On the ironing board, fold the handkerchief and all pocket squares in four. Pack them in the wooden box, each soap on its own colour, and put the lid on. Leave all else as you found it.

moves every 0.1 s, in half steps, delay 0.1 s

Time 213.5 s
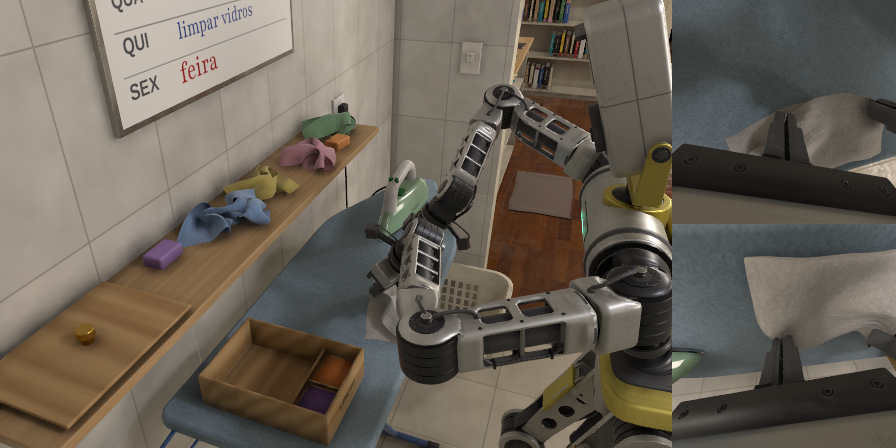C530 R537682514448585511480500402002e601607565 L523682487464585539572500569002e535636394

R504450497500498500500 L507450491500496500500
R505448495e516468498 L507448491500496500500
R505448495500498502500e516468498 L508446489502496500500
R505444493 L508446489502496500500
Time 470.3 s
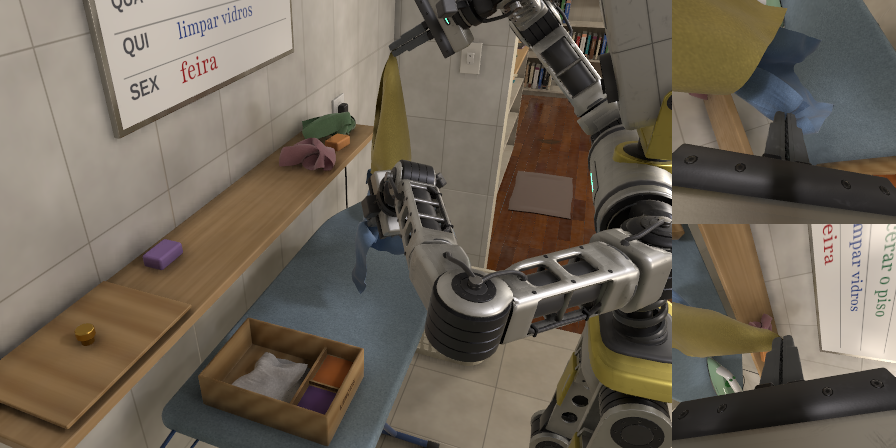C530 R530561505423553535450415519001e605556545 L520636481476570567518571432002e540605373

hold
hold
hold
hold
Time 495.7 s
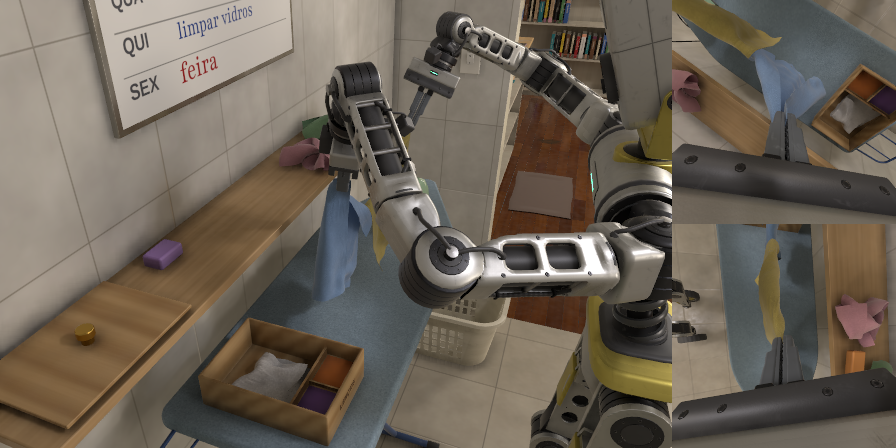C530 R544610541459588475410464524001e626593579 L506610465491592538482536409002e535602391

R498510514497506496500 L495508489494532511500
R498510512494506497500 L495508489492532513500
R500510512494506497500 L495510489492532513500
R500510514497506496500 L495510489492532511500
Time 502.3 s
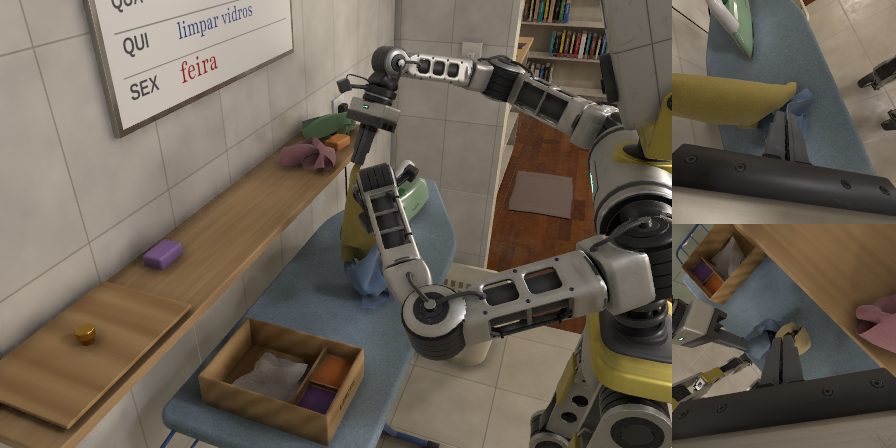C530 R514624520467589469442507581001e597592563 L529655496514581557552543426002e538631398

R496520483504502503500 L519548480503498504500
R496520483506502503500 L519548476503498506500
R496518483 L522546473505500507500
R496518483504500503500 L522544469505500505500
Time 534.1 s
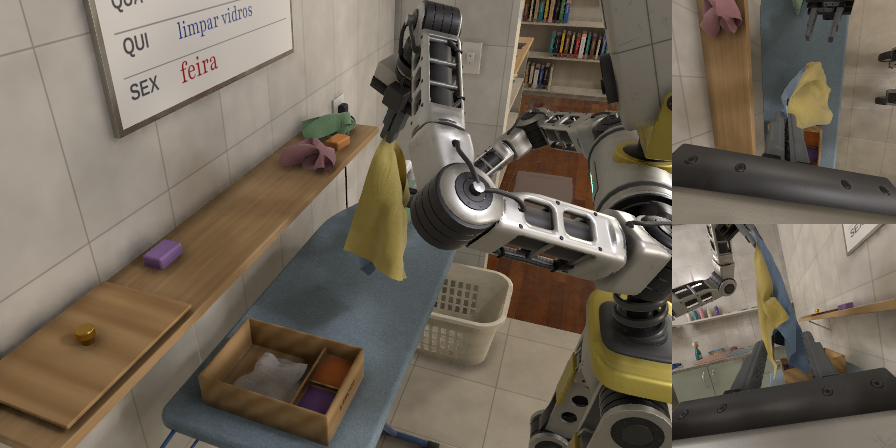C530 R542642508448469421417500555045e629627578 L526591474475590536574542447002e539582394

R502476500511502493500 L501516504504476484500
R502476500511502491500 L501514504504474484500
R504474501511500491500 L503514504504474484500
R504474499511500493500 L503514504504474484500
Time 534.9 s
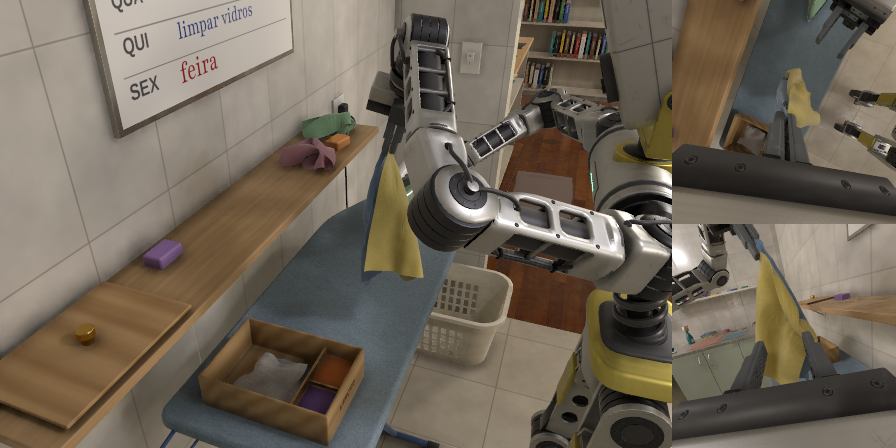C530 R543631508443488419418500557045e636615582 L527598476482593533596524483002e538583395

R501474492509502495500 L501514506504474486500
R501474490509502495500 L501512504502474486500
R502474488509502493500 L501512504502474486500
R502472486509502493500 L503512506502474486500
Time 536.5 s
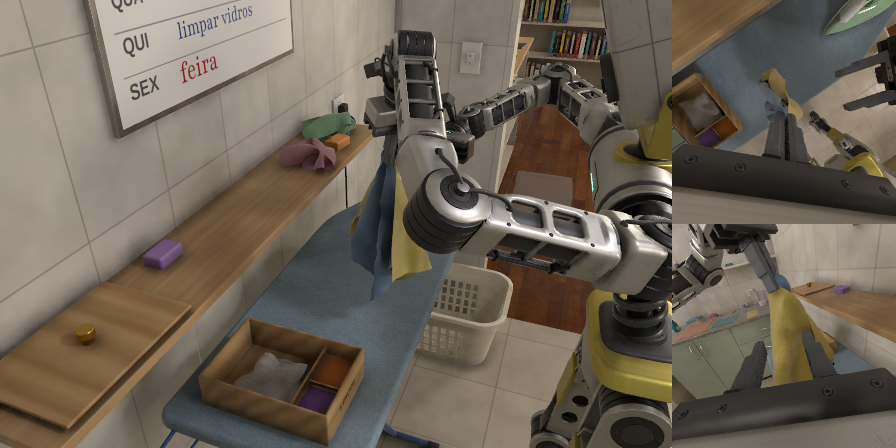C530 R544616500439508421421500561045e637601582 L528605479491595530594498535002e537586399

hold
hold
hold
hold
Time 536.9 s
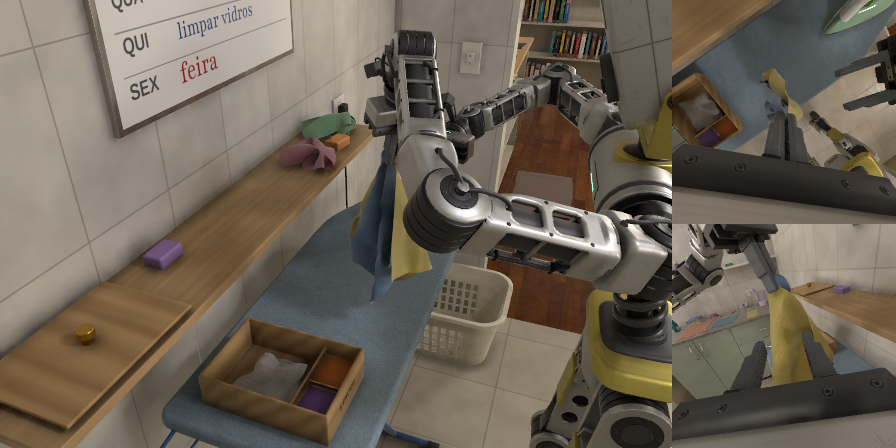C530 R544616500439508421421500561045e637601582 L528605479491595530594498535002e537586399

hold
R494494501502494498495e487478494
R486488502506488499500e477462491 Le503494496
R477482503508480499495
R471480504510474497500
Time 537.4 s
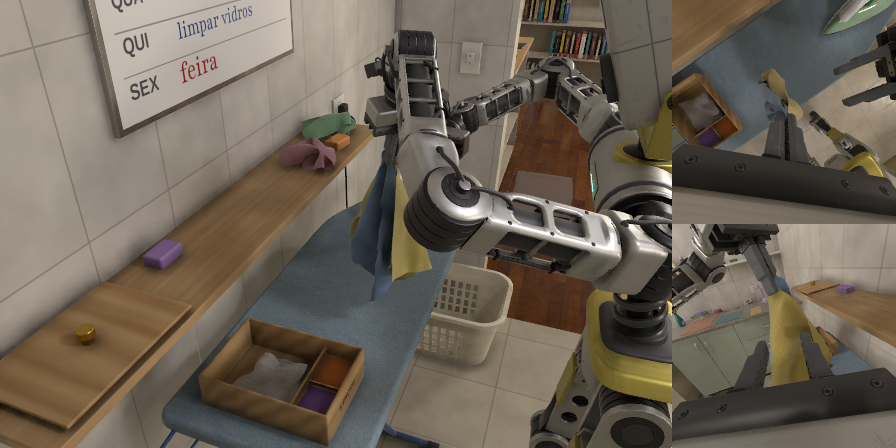C530 R542614500444511418417499556035e635597581 L528605479491595530594498535002e537586399

R467480504513468496495 L498500500
R467482502515466496500
R470486500514468498496
R472488496512468498500
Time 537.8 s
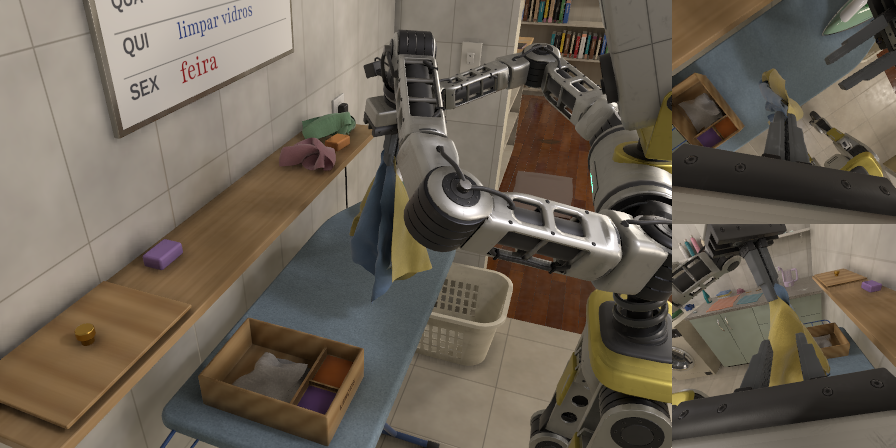C530 R535610501465521409406497535026e623588576 L528605479491595530594498535002e537585398

R474490495513468496500
R477492493513470496500e433480455
R481494491512472498500e438484453
R483496490510472497500e440494452
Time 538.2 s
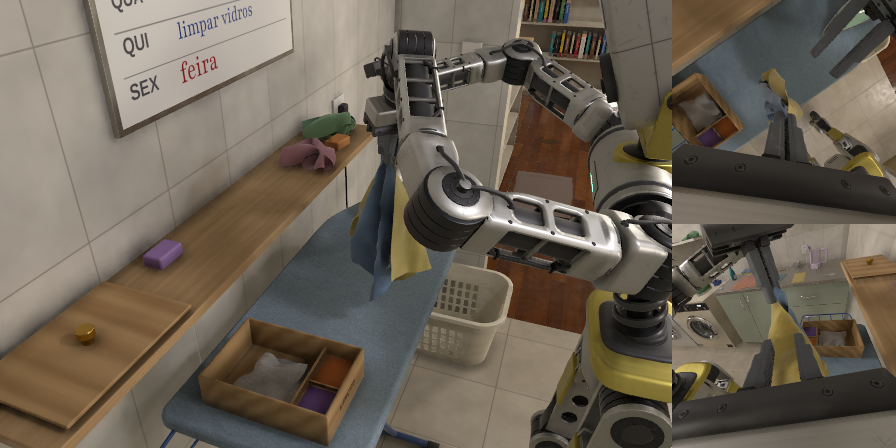C530 R529608500488531406401497512026e608583568 L528605479491595530594498535002e537585398

R483500488510474497500
R486502486510476499500
R490500485508478499500
R492500483506482497500
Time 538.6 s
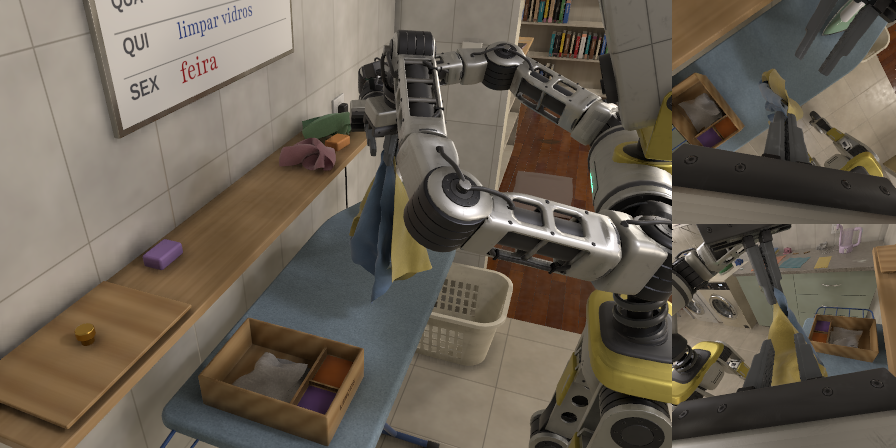C530 R526608497507538408400499492026e595583557 L528605479491595530594498535002e537585398

R493504479504488499500
R493510475504494501500
R494514471502498500500
R494516469
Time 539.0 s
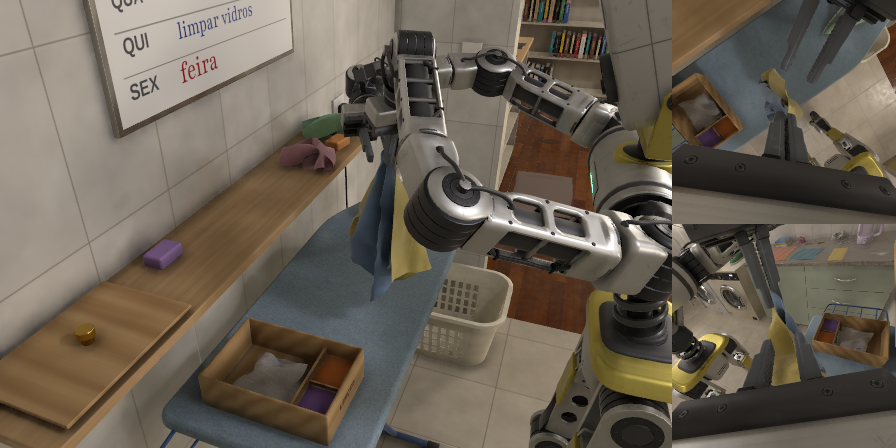C530 R524609492515541410401500484026e588584550 L528605479491595530594498535002e537585398

R498516469
R501514474
R505510478
R506506485
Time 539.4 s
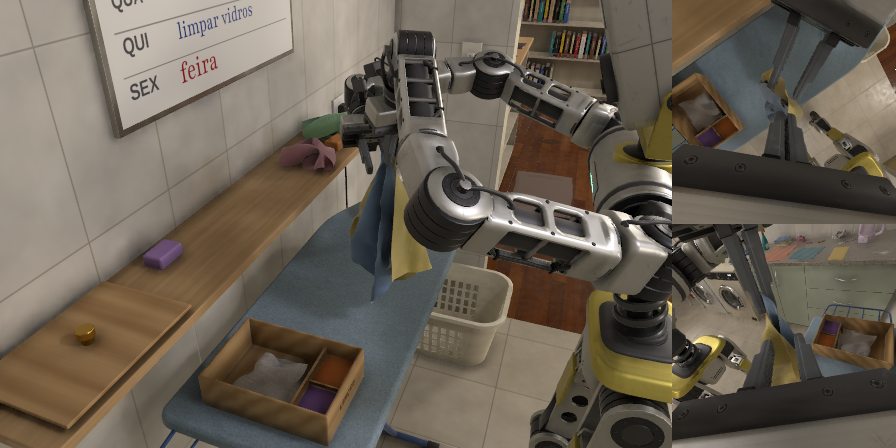C530 R524612486515541410401500484026e587585549 L528605479491595530594498535002e537585398

hold
hold
R500500500
hold
R500500500500500500474
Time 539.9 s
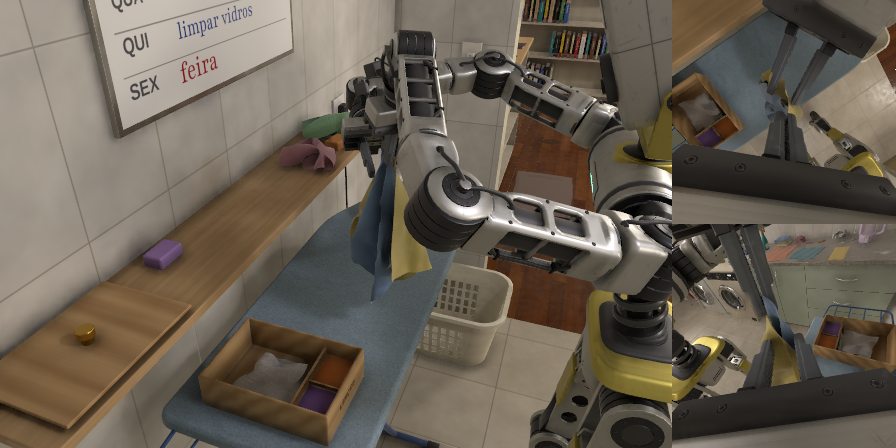C530 R525613484515541410401500484026e587585549 L528605479491595530594498535002e537585398

hold
R500500502
hold
hold
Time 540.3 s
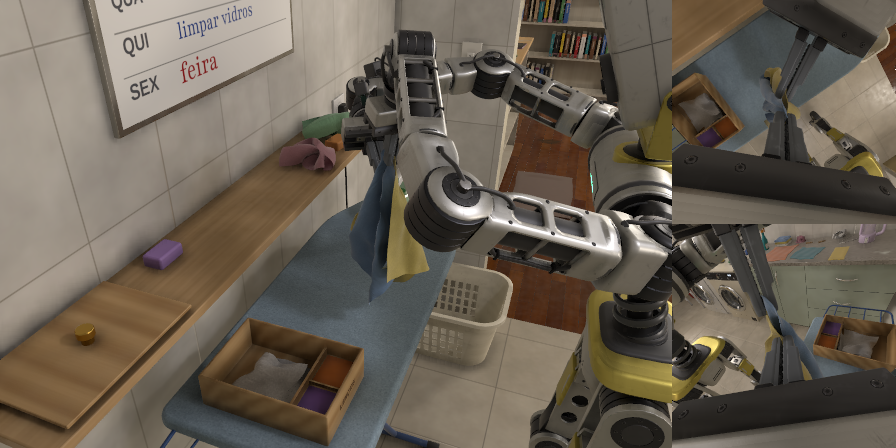C530 R525613485515541410401500484002e587585549 L528605479491595530594498535002e537585398

hold
hold
hold
hold
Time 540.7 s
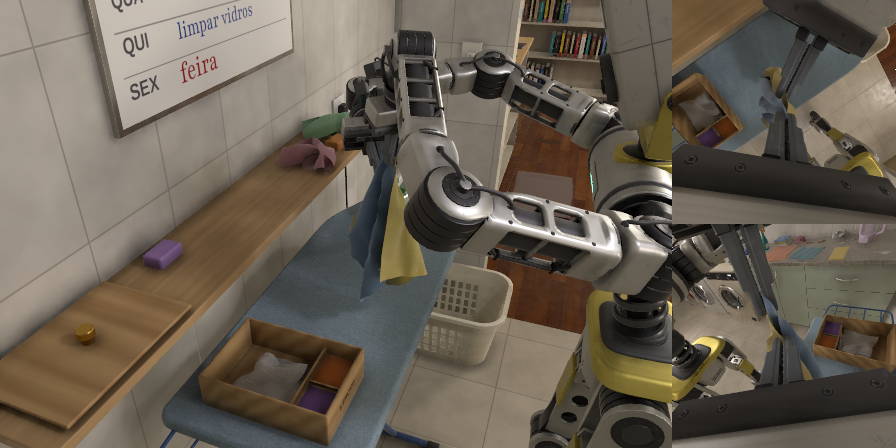C530 R525613485515541410401500484002e587585549 L528605479491595530594498535002e537585398

hold
hold
hold
hold
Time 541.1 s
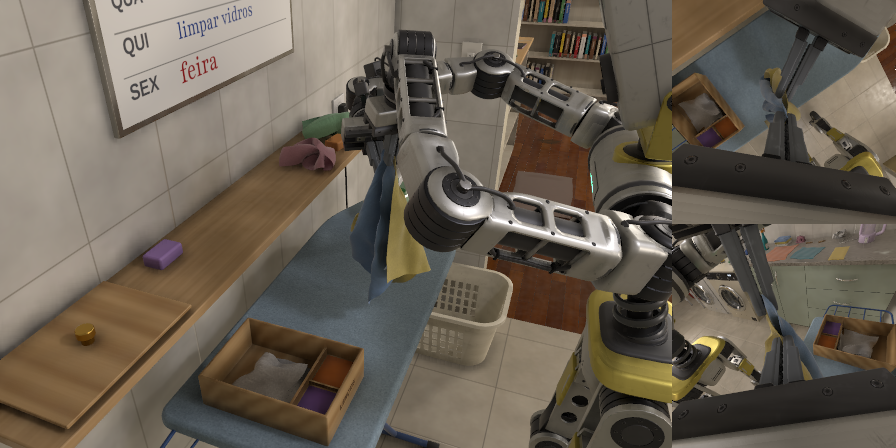C530 R525613485515541410401500484002e587585549 L528605479491595530594498535002e537585398

hold
hold
hold
hold
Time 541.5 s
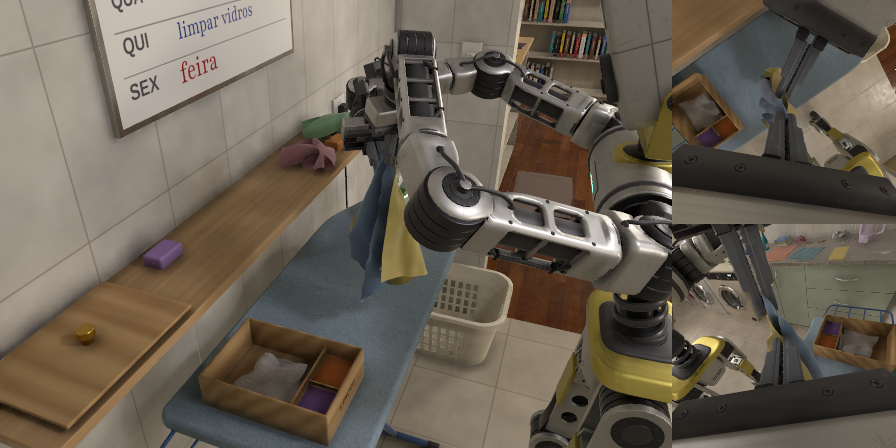C530 R525613485515541410401500484002e587585549 L528605479491595530594498535002e537585398

hold
hold
hold
hold
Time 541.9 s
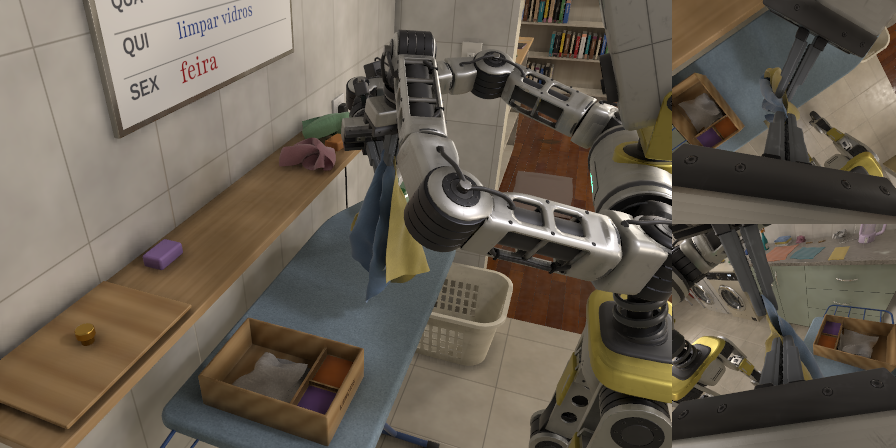C530 R525613485515541410401500484002e587585549 L528605479491595530594498535002e537585398

hold
hold
hold
hold
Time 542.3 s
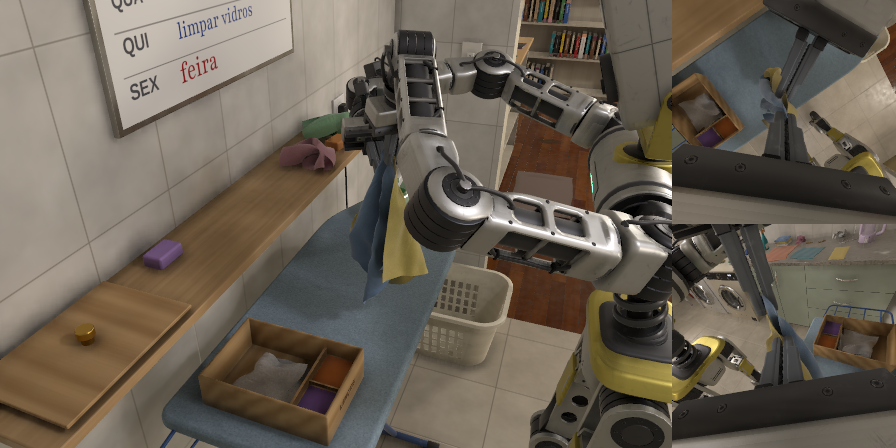C530 R525613485515541410401500484002e587585549 L528605479491595530594498535002e537585398

hold
hold
hold
hold
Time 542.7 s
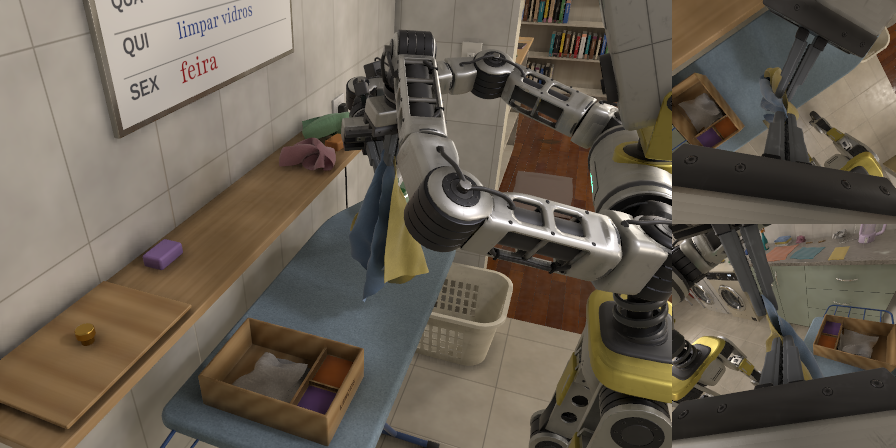C530 R525613485515541410401500484002e587585549 L528605479491595530594498535002e537585398

hold
hold
hold
hold
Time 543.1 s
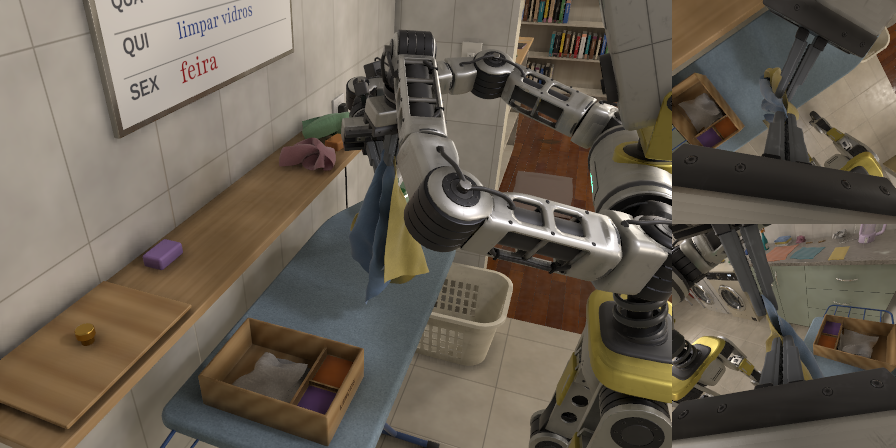C530 R525613485515541410401500484002e587585549 L528605479491595530594498535002e537585398

hold
hold
hold
hold
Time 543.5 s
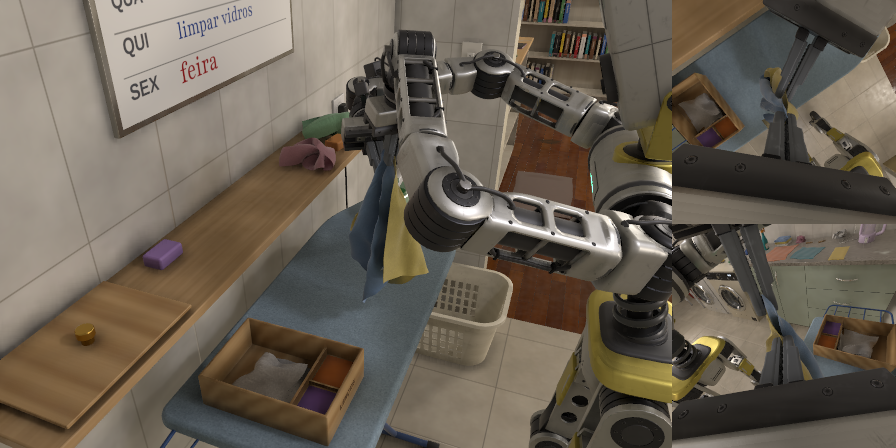C530 R525613485515541410401500484002e587585549 L528605479491595530594498535002e537585398

hold
hold
R498502502
R497506506
R495508507e497500496
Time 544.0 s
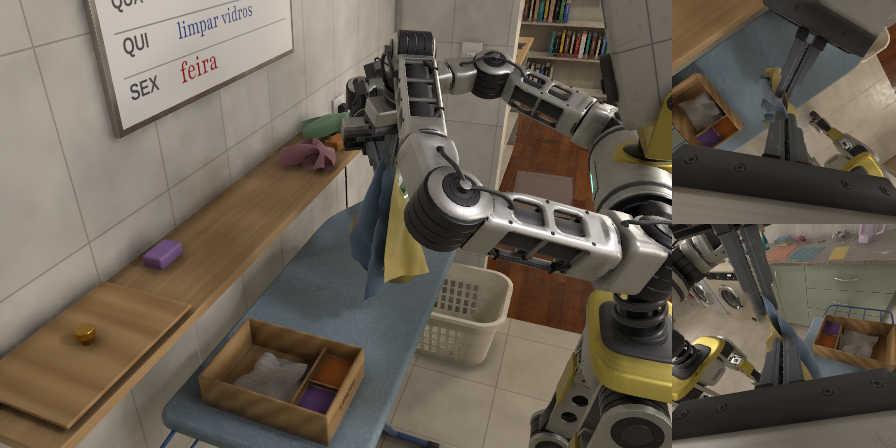C530 R525613485515541410401500484002e587585549 L528605479491595530594498535002e537585398

R495510509
R495510507
R495510509
R494512511
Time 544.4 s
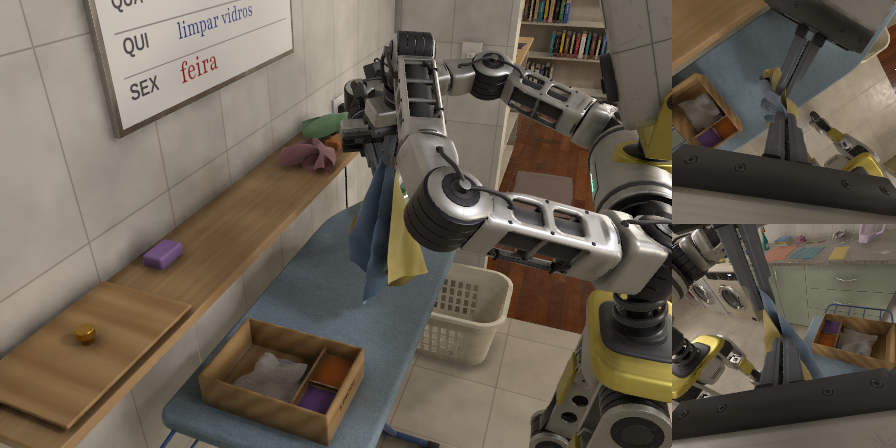C530 R524614486515541410401500484002e586585548 L528605479491595530594498535002e537585398

R494512511
R494512511
R494512511
R492514513
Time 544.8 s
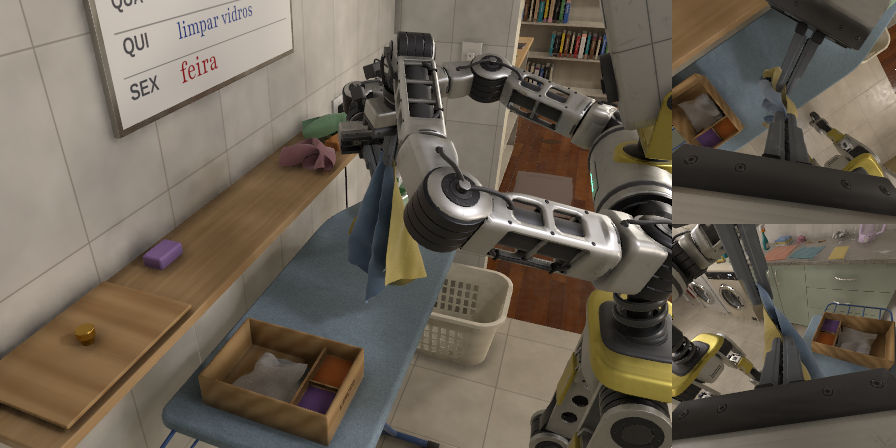C530 R523616487515540410401500483002e586587548 L528605479491595530593498535002e537586399

R492516515
R492516515
R492516517
R492514515
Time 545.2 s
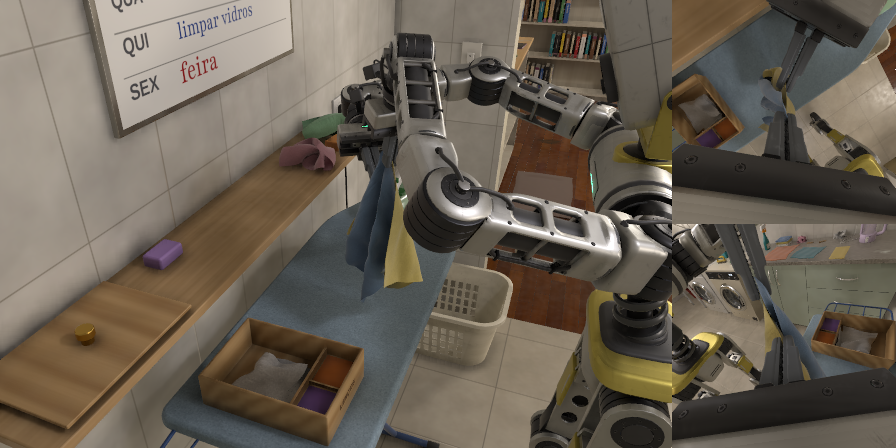C530 R523617488516540410401500483002e585588548 L528606480490595530593498536002e537586399

R494512513
hold
hold
hold
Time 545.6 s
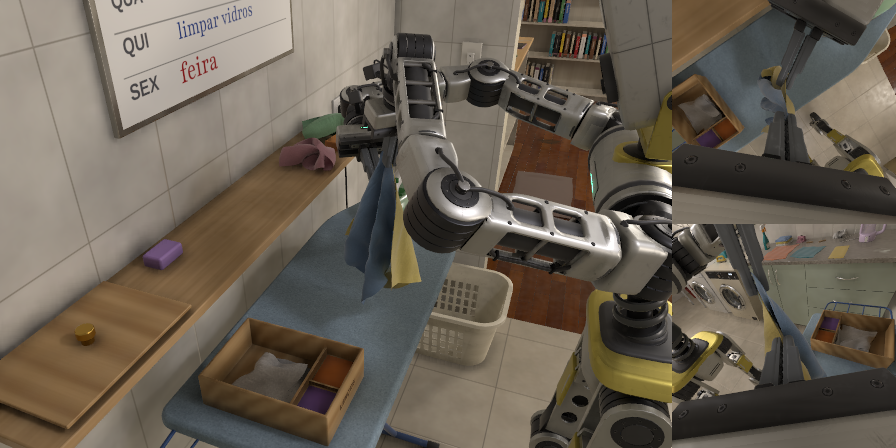C530 R522618489516540410401500483002e585589548 L528606480490595530593498535002e537586399

hold
hold
hold
hold
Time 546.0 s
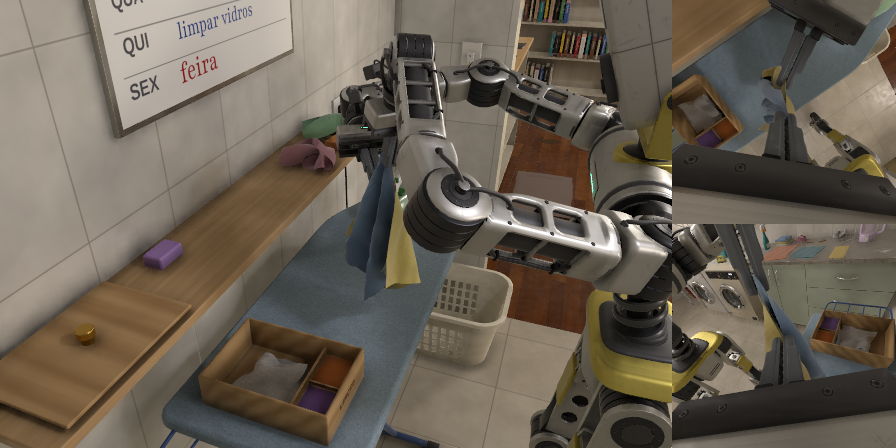C530 R522618489516540410401500483002e585589548 L528606480490595530593498535002e537586399

hold
hold
hold
hold
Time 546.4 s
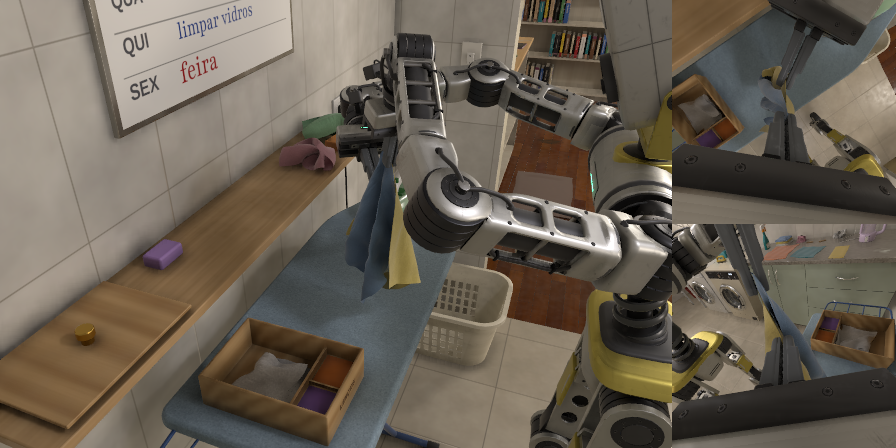C530 R522618489516540410401500483002e585589548 L528606480490595530593498535002e537586399

hold
hold
hold
hold
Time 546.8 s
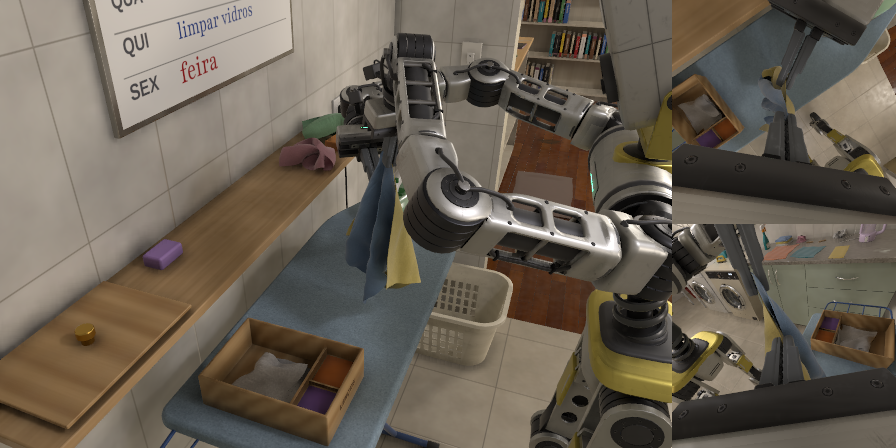C530 R522618489516540410401500483002e585589548 L528606480490595530593498535002e537586399

hold
hold
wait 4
R492512513
R492516517
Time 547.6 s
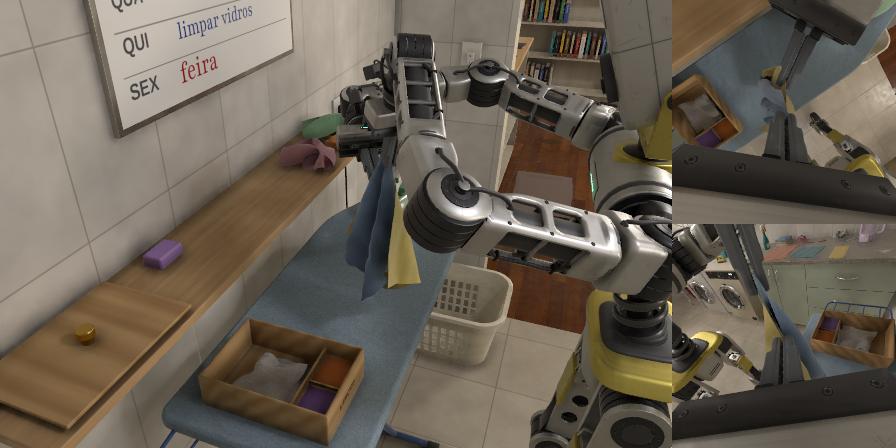C530 R522618489516540410401500483002e585589548 L528606480490595530593498535002e537586399

R492518517
R492516517
R492514517
R492514515
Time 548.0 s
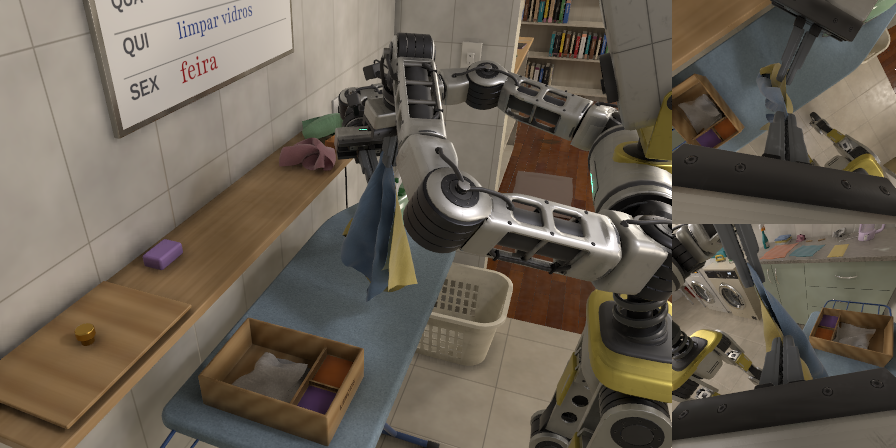C530 R521620491515540410401500483002e584590548 L528606480490595530593498535002e537586399

R494514513
R497508506
R495508505
R497506506 L500500500
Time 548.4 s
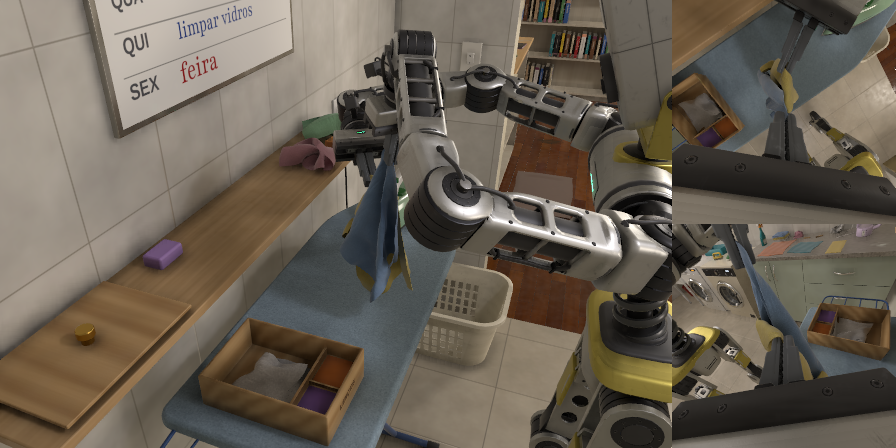C530 R520623494515541410401500484002e584592547 L528605479491595530594498535002e537585398

hold
hold
hold
hold
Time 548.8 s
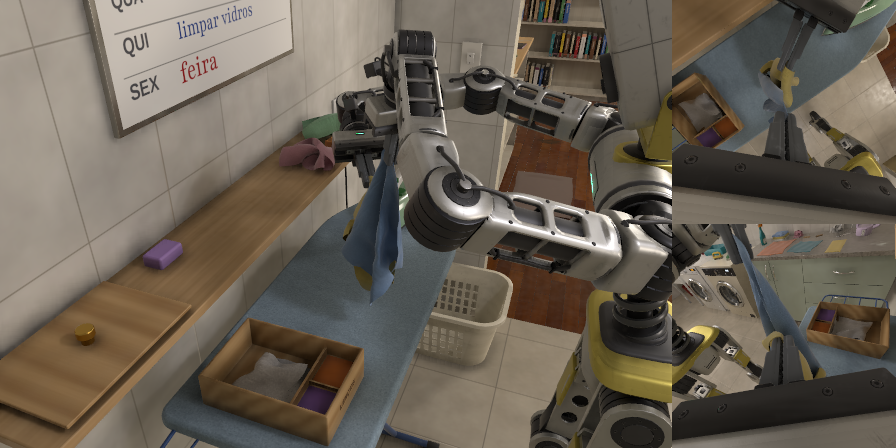C530 R520623494515541410401500484002e583593547 L528605479491595530594498535002e537585398

hold
hold
hold
hold
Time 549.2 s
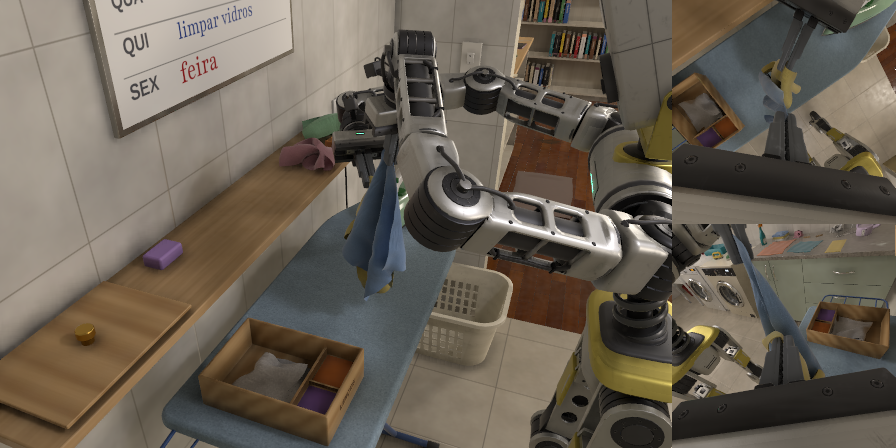C530 R520623494515541410401500484002e583593547 L528605479491595530594498535002e537585398

hold
hold
hold
hold
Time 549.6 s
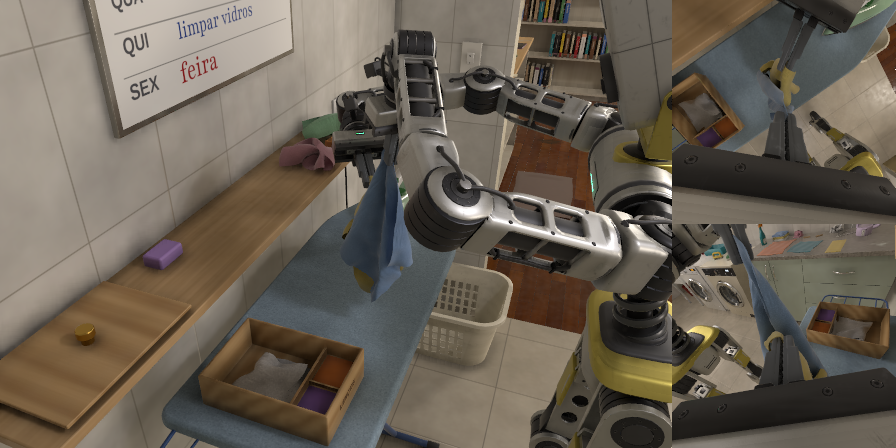C530 R520623494515541410401500484002e583593547 L528605479491595530594498535002e537585398

hold
hold
R508496513 L499500496500502500500
R518494531498504500500 L497500494500504502500
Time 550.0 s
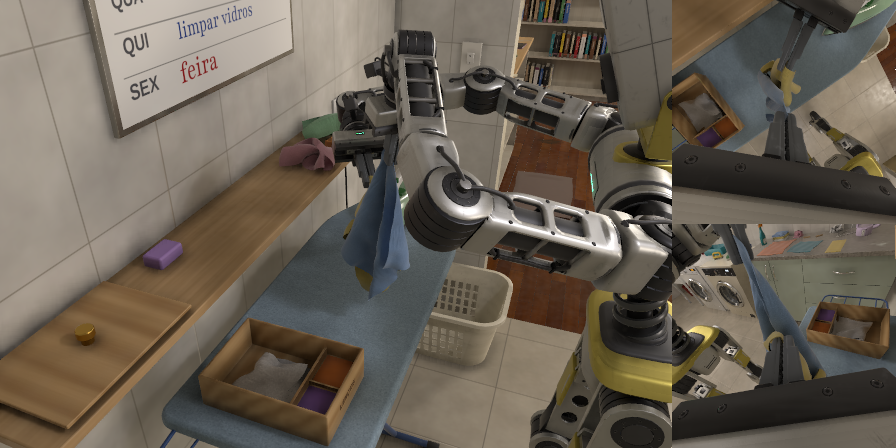C530 R520623494515541410401500484002e583593547 L528605479491595530594498535002e537585398

R528490550498506500500 L497500490499508504500
R532488563498508500500e546478548 L496498487499510504500
R534488567500510500500e550482551 L494498483499512504500
R532488565500510500500e550488547 L494500483499512504500
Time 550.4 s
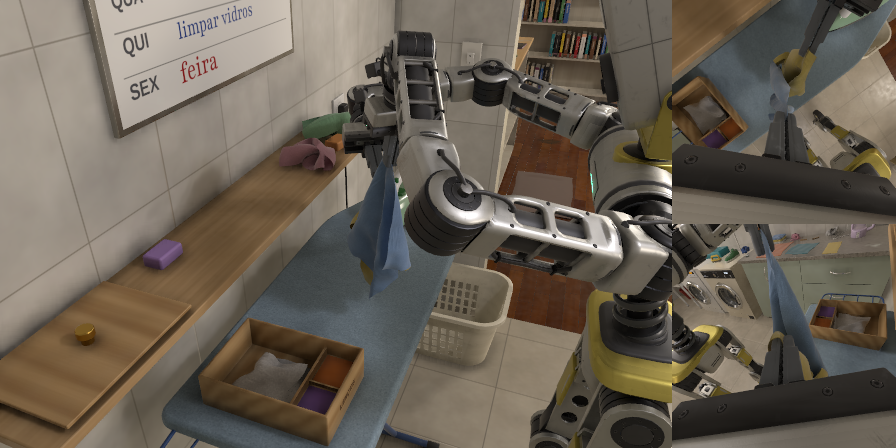C530 R525621504511540409401500488002e591590556 L527604477490595530595500530002e537586396

R528488562500510500500e547492540 L496500485499514506500
R523488555500512500500e542490534 L496500487499514506500
R514488544500514500500 L495500489499514508500
R510490534500514500500 L495500491499516508500
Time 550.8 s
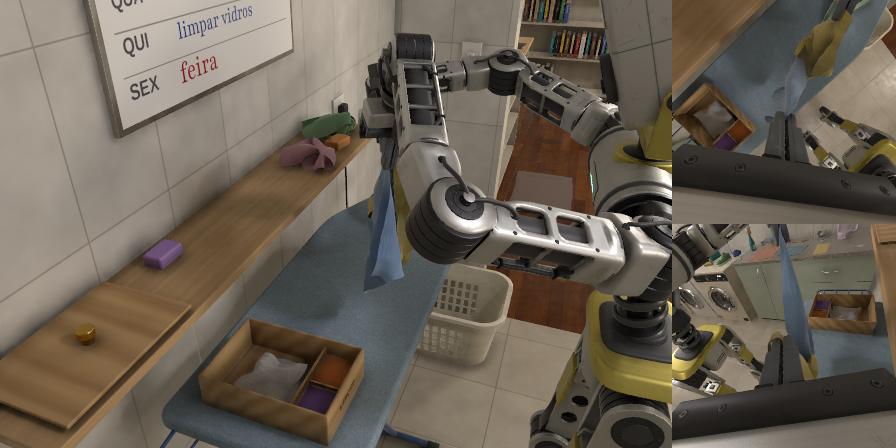C530 R532619517503540408400500497002e601588565 L526604474490595531598504520002e537587393

R505492523502516500500 L495500493499518508500
R496494514504518499500 L497500494497518510500
R477494509504522499500 L497500496494520511500
R458494511506526499500e502500502 L494502497494524515500
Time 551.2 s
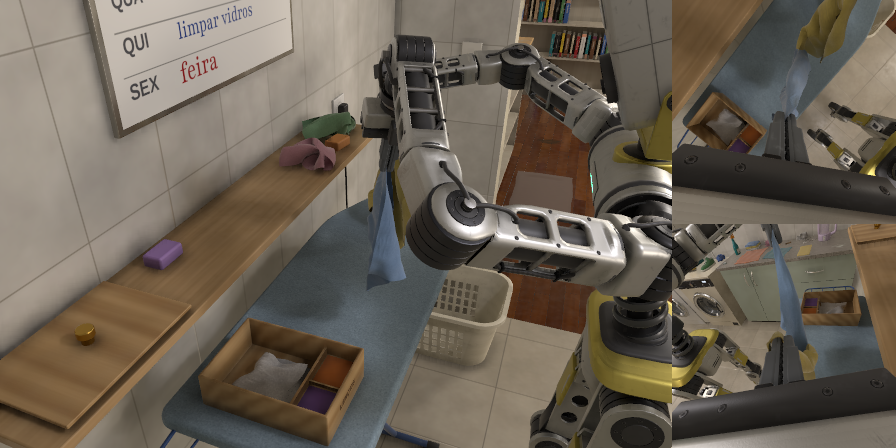C530 R533617523492541409400500509002e609586569 L525604472488594531599511507002e537588392

R442494513508528497500 L494504497494524515500
R434496513510528497500 L496504497492524515500
R441498506510526499500 L494504497490522517500
R456498500508526499500 L494506499490522517500
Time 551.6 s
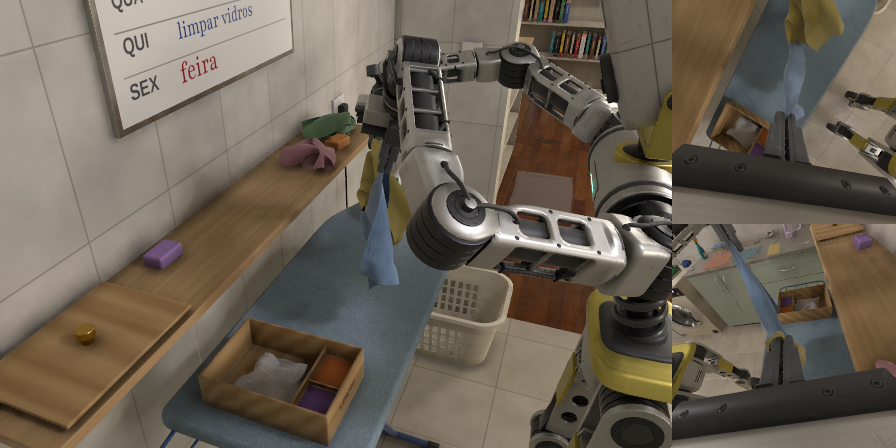C530 R521616526475547415404501528002e607585568 L524605471482594529597522489002e538588392

R469500490508522497500 L498508502490518515500
R477504475506518497500 L499510504488512513500
R477508461506516497500 L499514508486508512500
R476510450506514497500 L501516510486508512500
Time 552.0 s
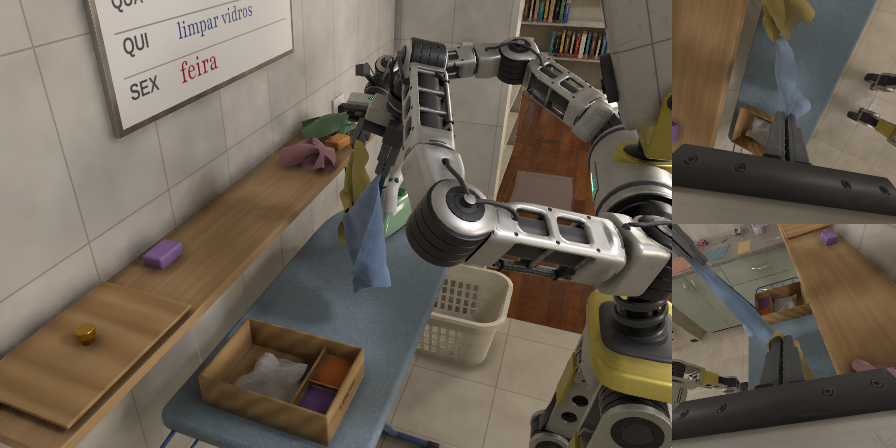C530 R514616524464552422409500542002e606582566 L524606472476594525592530475002e537587393

R475510444506512497500e483476474 L502518512488508513500
R477512443504510499500e480478471 L502518512489506511500
R482510451502508498500 L501514510491504509500
R486506466502506498500 L501508508493502505500
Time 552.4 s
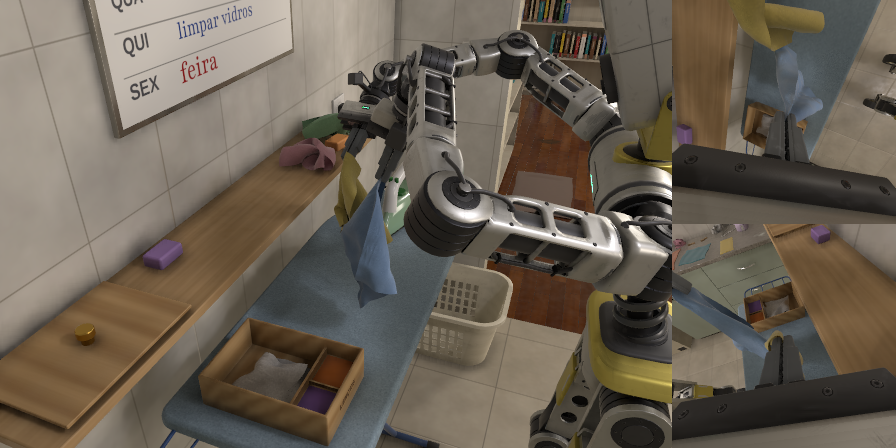C530 R508618512457556429414500552002e602577561 L524611474468593517587536466002e537586398

R494504483 L501504504
R499502496
R500500500
hold
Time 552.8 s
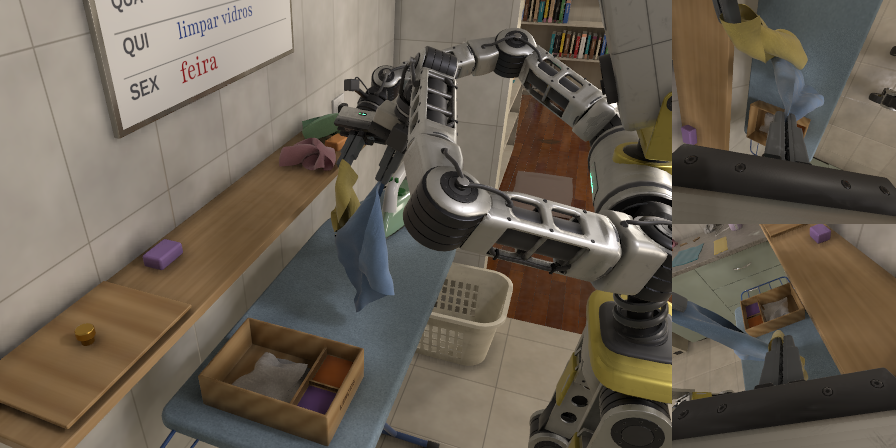C530 R506619507456557431416500554002e600576558 L524612475466593514586537464002e537586400

hold
hold
hold
hold
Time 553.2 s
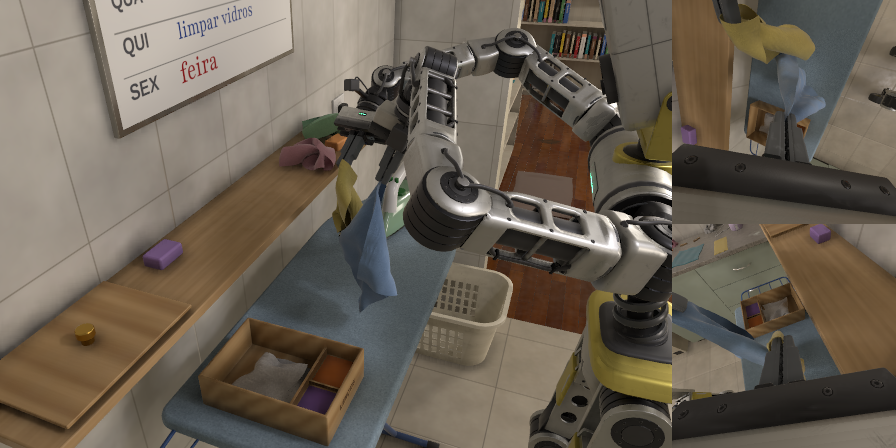C530 R506619507456557431416500554002e600576558 L524612475466593515586537464002e537586400

hold
hold
hold
hold
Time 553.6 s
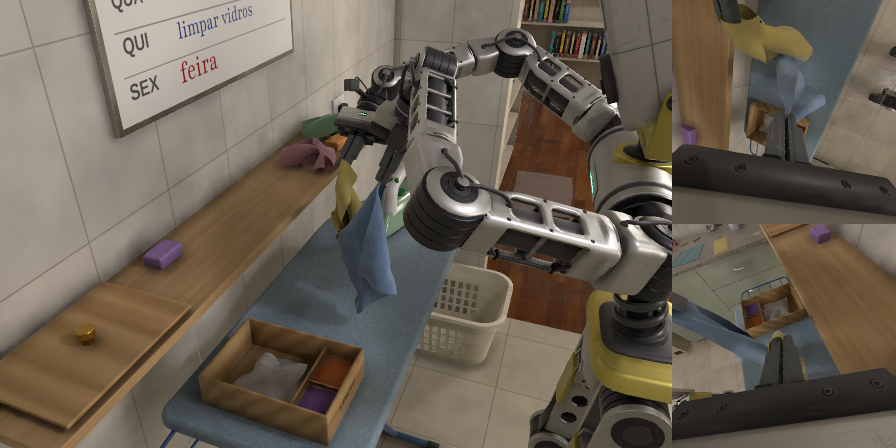C530 R506619507456557431416500554002e600576558 L524612475466593515586537464002e537586400

hold
hold
hold
hold
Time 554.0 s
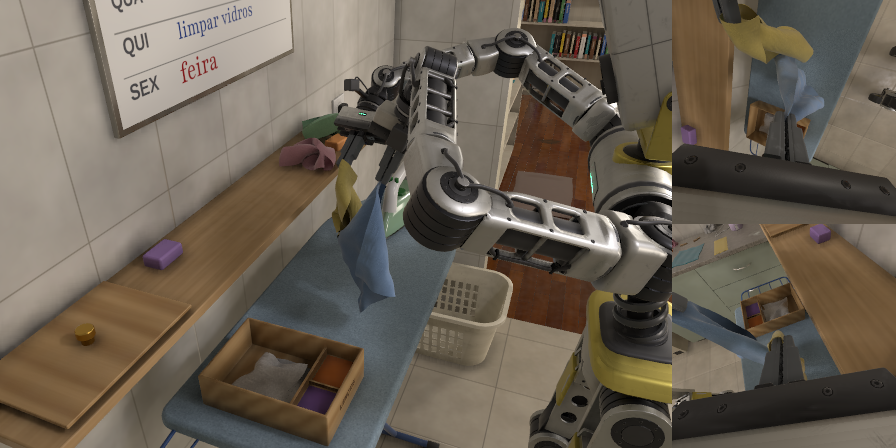C530 R506619507456557431416500554002e600576558 L524612475466593515586537464002e537586400

hold
hold
hold
hold
